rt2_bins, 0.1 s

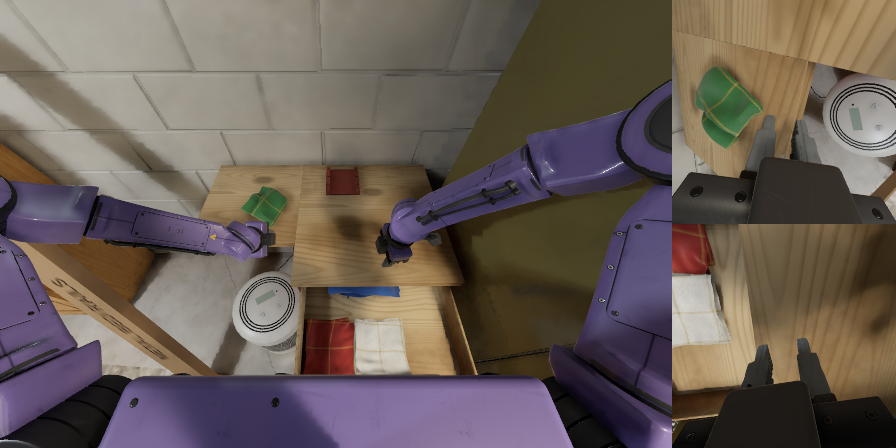R 423 -144 945, 9 6 -99, 99 14 9, 30. L 501 212 930, 57 -3 -82, -82 1 -57, 21. Base. Head 0 54. Camera 124 1 1530, 58 0 -81, 0 -100 0

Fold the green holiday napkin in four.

0 128 128 128 128 128 128 175 136 132 125 129 124 129 199 128 128 128 128 128
